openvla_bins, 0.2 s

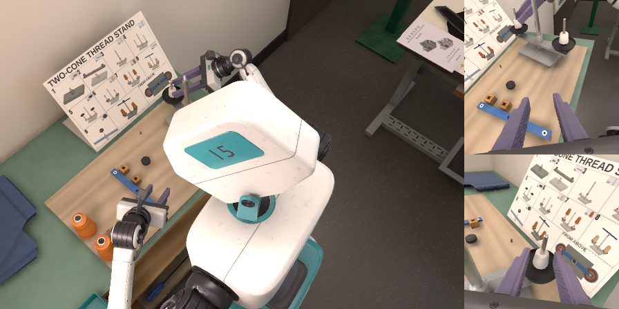R -193 -230 1489, -85 31 42, -8 -88 48, 42. L -219 109 1284, 14 -33 93, 98 18 -8, 42. Base. Camera 1334, 1 -48 -88

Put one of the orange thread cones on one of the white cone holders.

147 123 127 128 123 114 83 116 128 108 129 128 127 155 128 128 128
